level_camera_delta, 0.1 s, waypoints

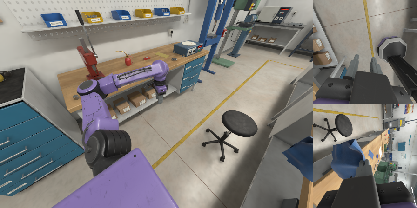R 483 265 85, 69 47 55, 37 -88 29, 2. L 18 456 495, 0 100 0, 32 0 -95, 34. Base. Head 52 45. Camera 639, 0 71 71, 100 0 0

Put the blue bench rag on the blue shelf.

R499499500500500501499 L498500499501499500500 B503500500 E500500
